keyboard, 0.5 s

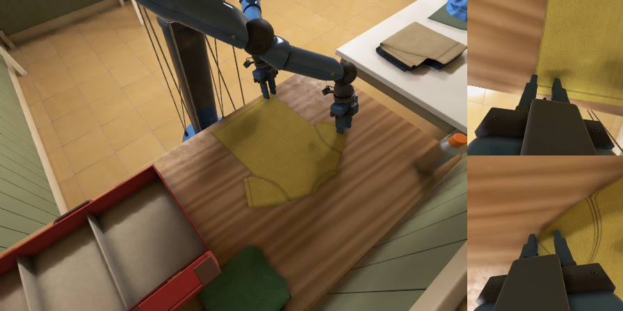R 393 754 568, 24 93 -29, -76 0 -65, 33. L 121 750 761, 24 93 -28, -76 0 -65, 30. Base. Camera 1574, -4 86 52, 100 5 0

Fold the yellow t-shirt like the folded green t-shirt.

R> a2 f3 w1 L> a1 f3 s1
